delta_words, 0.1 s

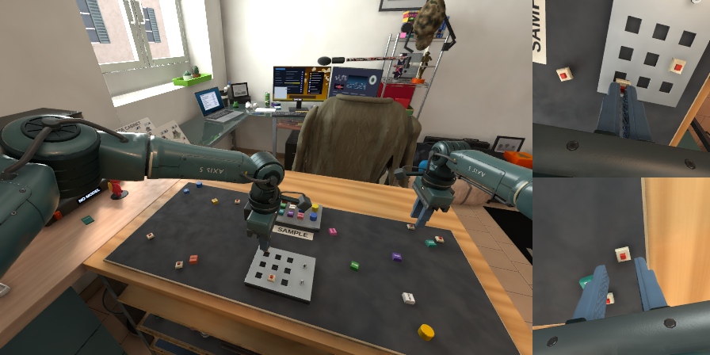R 443 441 473, 0 100 -1, 20 1 98, 30. L -3 425 367, -1 100 -1, -29 -1 -96, 5. Base. Camera 496, 0 53 85, 100 0 0

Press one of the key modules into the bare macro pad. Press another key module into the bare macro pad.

R right 0 tipaway 0 L tipaway 0 close 5 B500500500
